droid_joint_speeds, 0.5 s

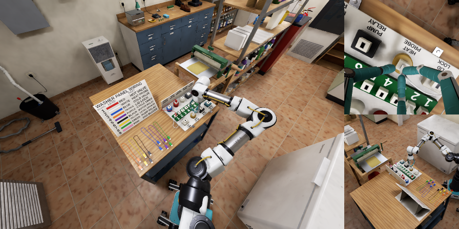R joints 74 135 -66 116 109 -84 -76, 182 -688 93, 1 1 -100, 50 86 1, 12, tips 0 -20 199, 8 4 199, -8 5 199. Torso joints 195. Base. Head -71 56. Camera 177 -78 902, 18 -53 -83, -95 -32 0

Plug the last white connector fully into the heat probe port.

[0.01, -0.02, -0.10, -0.02, -0.05, 0.07, -0.02, 0.93, 0.000, 0.000, 0.000, -0.001, 0.002, 0.002, 0.003, -0.002, 0.002, 0.000, 0.000, 0.000, 0.000, 0.00, 0.00]
